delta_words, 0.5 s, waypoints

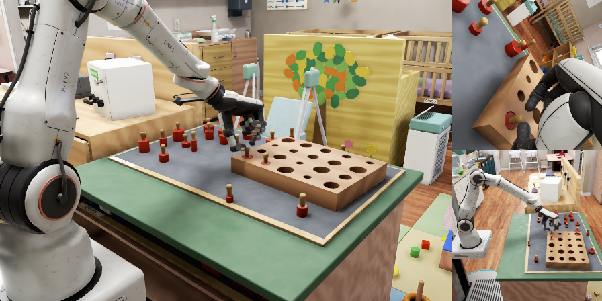R 61 409 1098, 31 93 -19, 67 -8 74, 12, tips 25 42 154, 25 88 156, 9 63 92, -15 60 82, -31 58 74. Base. Camera 494, -1 35 94, 100 3 0

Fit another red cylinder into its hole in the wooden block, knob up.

R right 77 up 21 away 109 tipnear 7 ccw 29 tipright 4 open 4t500498500i499505500m500499513r501497512l501498509 B500500500
